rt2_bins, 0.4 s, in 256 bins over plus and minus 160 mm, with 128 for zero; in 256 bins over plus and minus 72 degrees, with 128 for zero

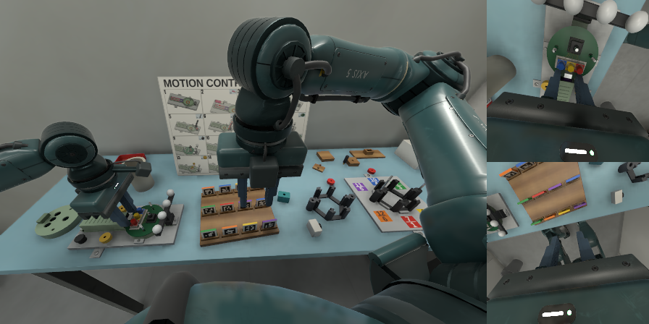R 274 -107 177, 0 0 -100, -28 -96 0, 33. L 417 168 50, 0 0 -100, -96 27 0, 28. Base. Head -19 40. Camera 110 -27 413, 72 -25 -64, -32 -95 0

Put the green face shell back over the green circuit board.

0 128 128 128 128 128 128 178 128 128 145 128 128 128 191 128 128 128 128 128
